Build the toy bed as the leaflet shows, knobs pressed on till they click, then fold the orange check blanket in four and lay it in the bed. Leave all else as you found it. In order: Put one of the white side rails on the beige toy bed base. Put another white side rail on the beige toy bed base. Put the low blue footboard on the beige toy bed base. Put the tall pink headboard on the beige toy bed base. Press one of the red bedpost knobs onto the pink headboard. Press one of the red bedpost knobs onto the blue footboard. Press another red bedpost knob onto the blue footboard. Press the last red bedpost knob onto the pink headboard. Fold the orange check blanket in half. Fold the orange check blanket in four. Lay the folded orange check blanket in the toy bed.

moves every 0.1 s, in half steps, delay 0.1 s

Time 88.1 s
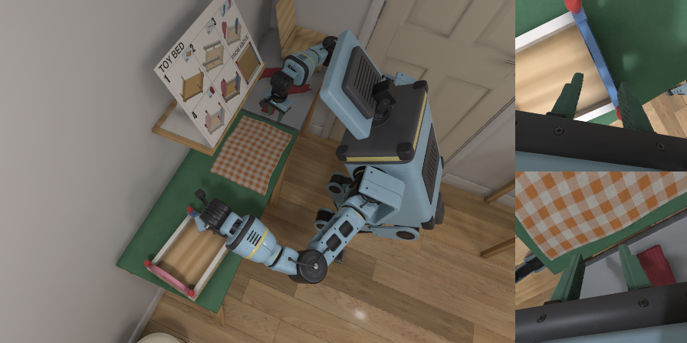C559 R531776480495600503418494557044e587727533 L478761356490597524595501532045e548734309

R458522487505466509500 L530530599488534503500
R473514493504480506500 L528532599489536506500
R490506498 L526534598489536506500e467500538
R500500500499498502500 L525534600487536505500e463496547
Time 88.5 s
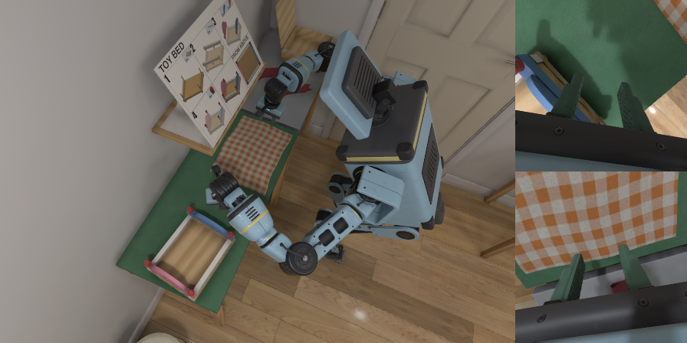C559 R524780478490599505409489540044e585729529 L484767374493598518599506510045e543735314

L523534599486534507500
L523534599488534508500
L524536597489536506500
L523534599489536506500
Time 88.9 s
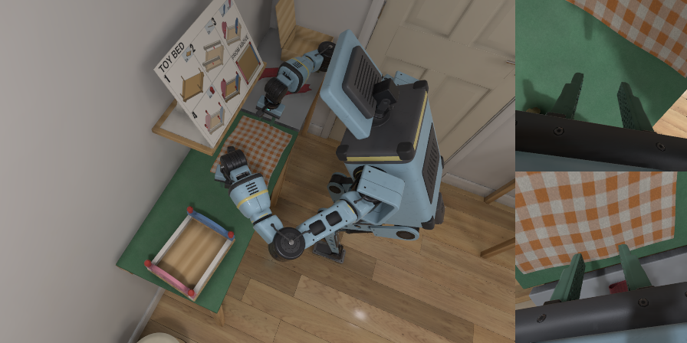C559 R523780478489599505409488539044e585729530 L490775399491599509597511479045e533736329

L524532593489532506500e465504572
L515518558494520504500e481496546
L505504519
L500500500500500500500
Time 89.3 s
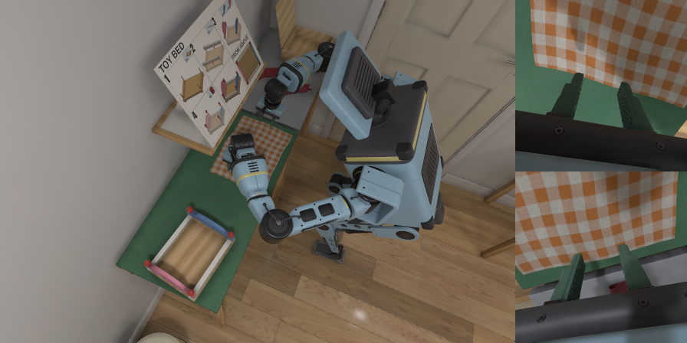C559 R524780479489599505409488539044e585729530 L494781414489599505591512460045e528737339

hold
R500506500499502497500 L501504498
R507532503496504490500 L510530491496500490500
R514558504491506481500 L520558484491502479500
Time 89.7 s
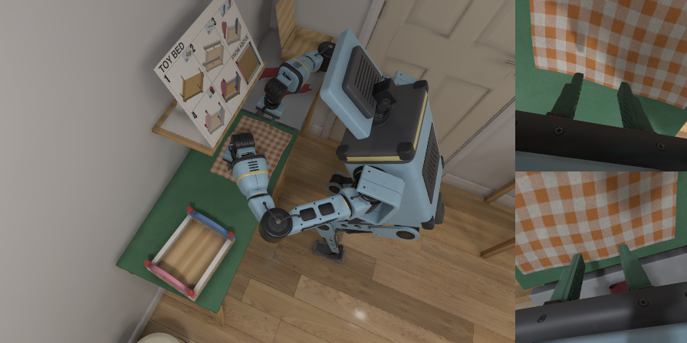C559 R524781478491599504409490540044e585730530 L494782414490599504591511460045e528737340

R509556504492504484500 L515556491492502484500
R502536501 L505536498497500492500
R500516500499500497500 L503516499
hold
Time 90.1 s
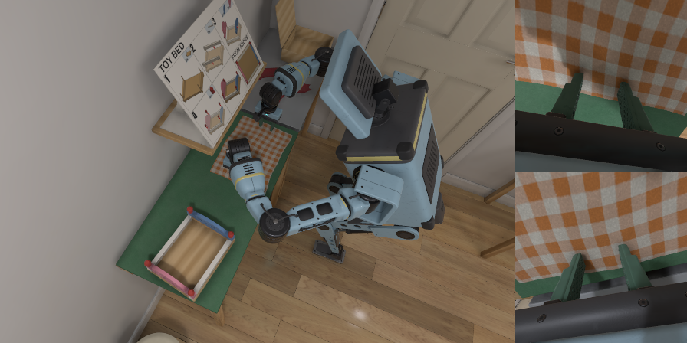C559 R525791479500600500409500543044e584736529 L497791412500600500591500459045e528741341

L500504500500500500497
L500504500500500500490
hold
R500504500500500500500 L498504499498500499509
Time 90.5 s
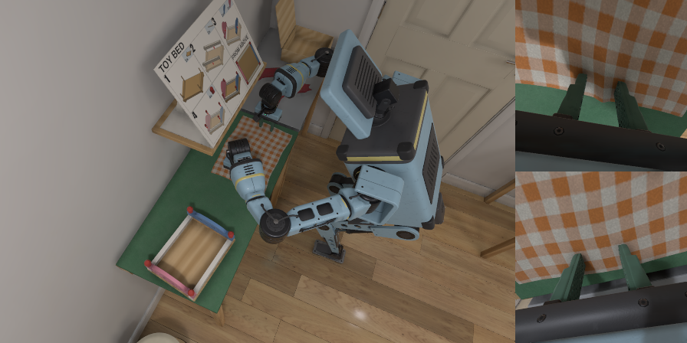C559 R525791479500600500409500543044e584736529 L497791412500600500591500459035e528741341

hold
L500504500500500500500
hold
hold
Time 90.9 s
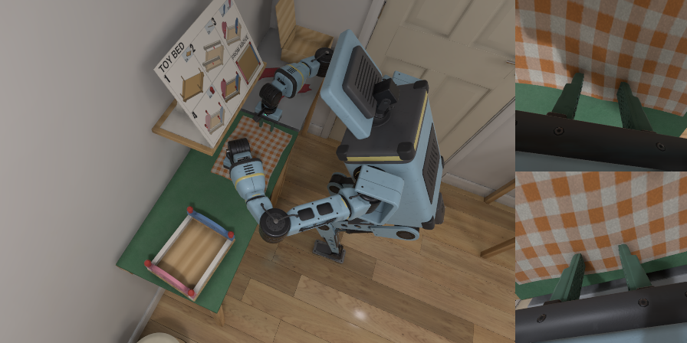C559 R525791479500600500409500543044e584736529 L497791412500600500591500459044e527741341

R502504501500500500494 L501504498500500500494
R503504499500500500490 L501506498500500500490
R503506499501500498490 L501506498501500498490
R503506499499500497490 L501506498501500498490
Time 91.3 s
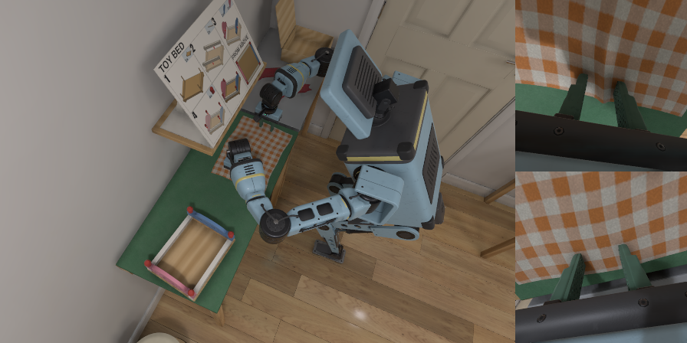C559 R525791479500600500410500543042e584736529 L497791412500600500591500459034e528741340

R505506498498500499490 L503506499
R504506500500500500490 L503506497500500500494
R504506500501500498490 L503506497
R503506499501500498490 L503506499498500499493
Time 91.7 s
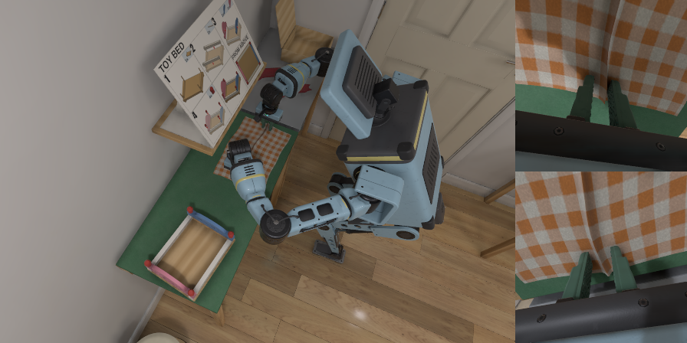C559 R526791479500600500409500543023e584736530 L498791412500600500591500459019e528741340

R503506499500500500490 L503506497
R503506499500500500492 L503506499500500500495
R503506499 L503506497
R503506499
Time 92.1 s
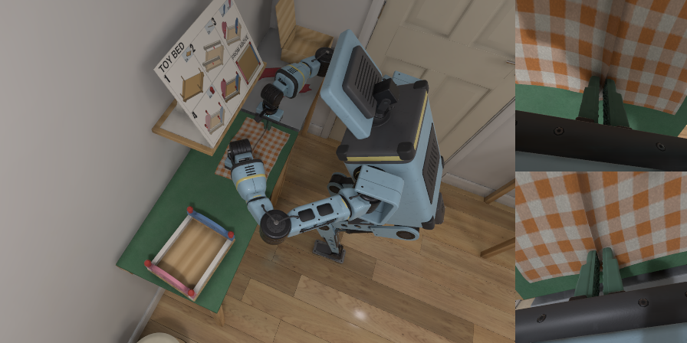C559 R526791478500600500410499543006e585736530 L498791411500600500591500459007e528741340

R504506500 L503506499499500497495
R505506498499500497495 L503506497
L501508498
R503508499 L501508498500500500500
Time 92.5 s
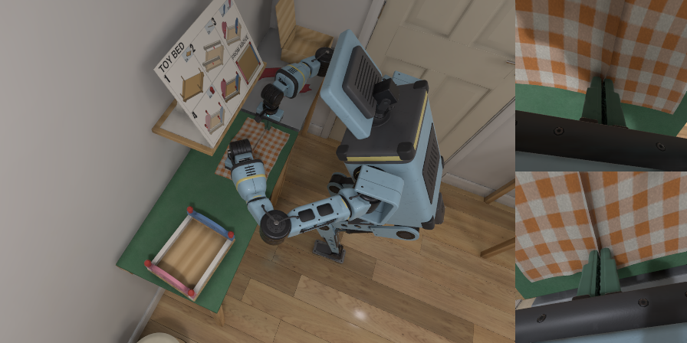C559 R527791478500600500410500543002e585736530 L498791411500600500591500459002e528741340

hold
R503506499 L501506498
hold
R503504499 L501504498
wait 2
R494472504505500513500 L490472502505500513500
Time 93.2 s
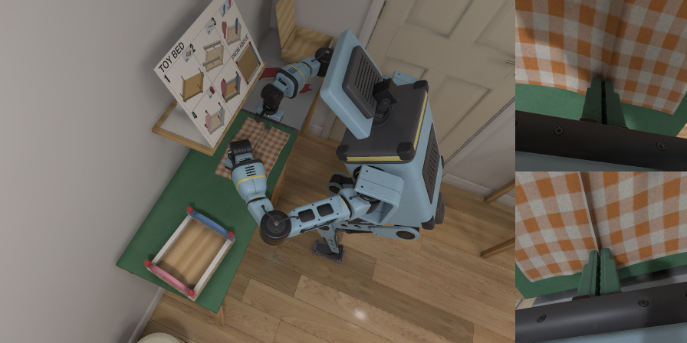C559 R527791478500600500410500543002e585736530 L499791411500600500591500459002e528741339

R485442509513500527500e512452514 L480442507511500526500
R480422511515500532500 L476424510514498530500e508468482
R477424512514500528500 L474424511512500529500e507468483
R475426513511500524500 L469426513511500526500e505474489
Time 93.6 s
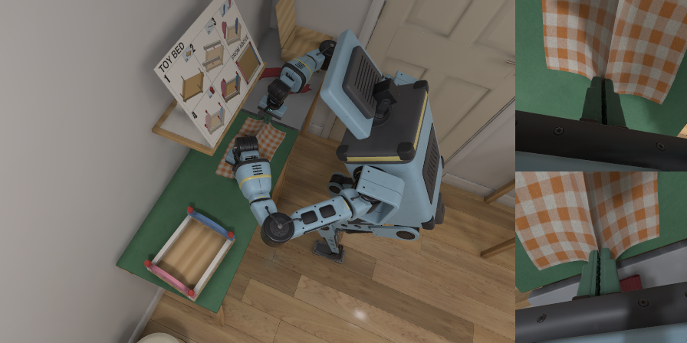C559 R524779480482598508411480542002e587728532 L495779413483598507590519460002e529738336

R475430513510500522500 L469430513510500522500e502480494
R473426513512500523500 L466426514510500522500e502474501
R477436512511500520500 L471436512509500521500
R495476502507500514500 L490474504506500516500
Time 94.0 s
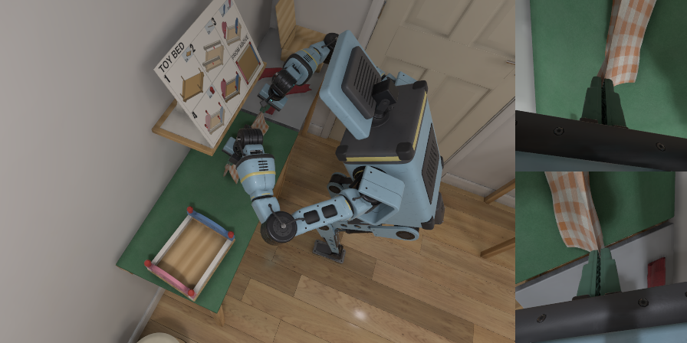C559 R518761483465592517417461539002e589717531 L487762416465592516584539463002e530731336

R518524493 L514520493
R533542484501500503500 L530538485
R543538481 L540538482
R547534481 L545536480
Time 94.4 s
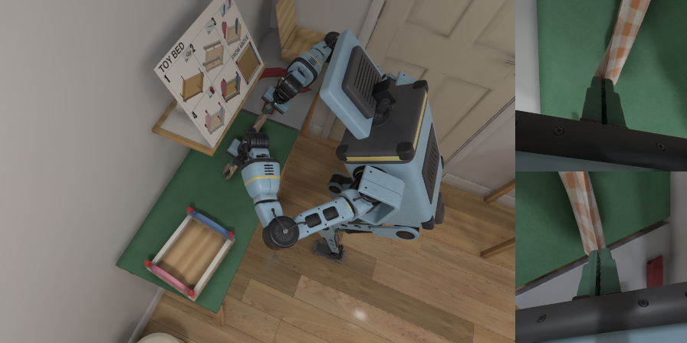C559 R522767480461591518418458539002e589719533 L491767414462591517583542463002e531733332

R546534478 L548536479500500500500
R543536479 L546538478
R543536481 L543536481
R542538483e499510502 L542538483
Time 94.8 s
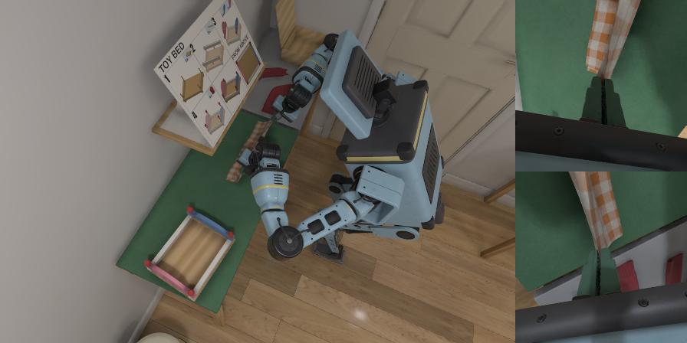C559 R532774476461591518418458539002e590722535 L501775410462591517583542463002e535736325

R540538482e498508499 L540538482e516506478
R538536481 L538538481
R538536481 L538536481
R538538481 L540540482
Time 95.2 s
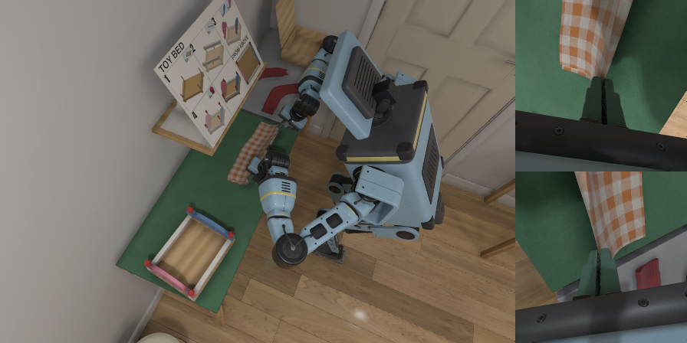C559 R541782472462591518418458539002e589725535 L510783406462591517583542463002e539738320

R537536483 L537536483
R524522489 L524522490
R509508495 L508508497
R500502500
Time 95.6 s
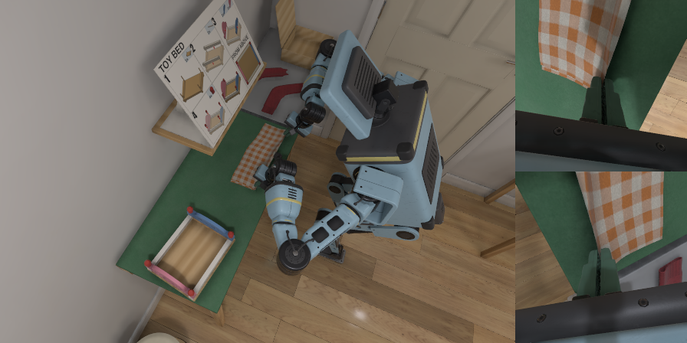C559 R547788469462591518418458539002e588729534 L516789403462591517583542463002e542741316

hold
hold
R500500500500500500524 L500500500499500502524
hold
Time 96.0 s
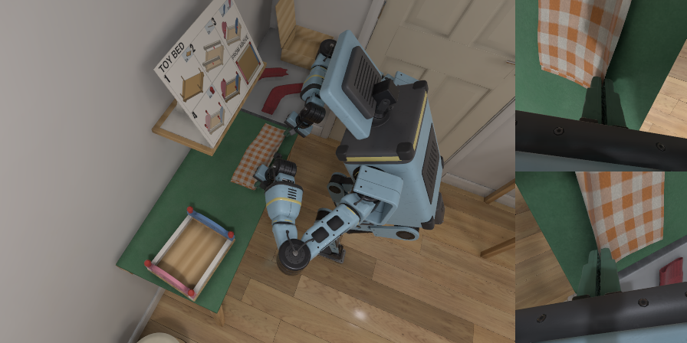C559 R547788469462591518418458539010e588729534 L516789403462591517583542463006e542741316

L500500500500500500500
hold
hold
R510494496498500495500 L510494496498500495500
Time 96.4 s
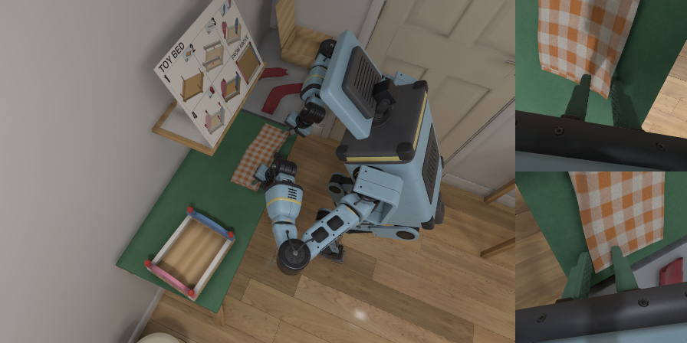C559 R547788469462591518418458539026e588729534 L516789403462591517583542463026e542741316

R524486489495500487500 L526488489495500487500
R524476489491500481500 L526476489491500481500
R513466495489500476500 L513464495489500476500
R499458502487500473500 L499458502488500471500
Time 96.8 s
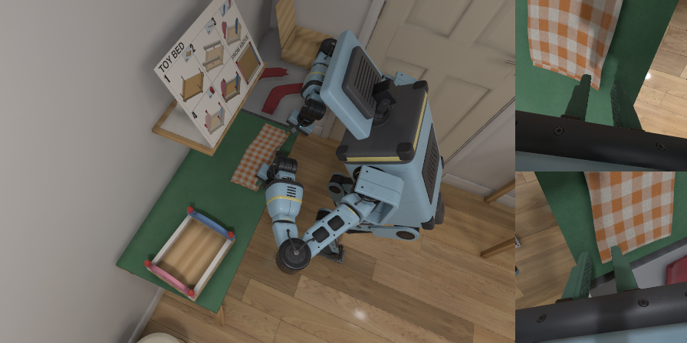C559 R551785467472595513414469540026e588728534 L520785401471595512587531461026e541739317

R492454503487500473500 L492454503488500471500
R493464501490500478500 L495464502491500479500
hold
R500498500 L500498500
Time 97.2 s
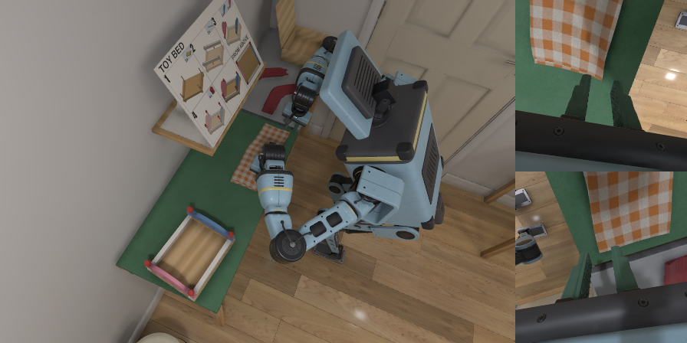C559 R550776468489599505410488542026e589726535 L519777402488599506591513460026e537736323

hold
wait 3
L500502500
hold
hold
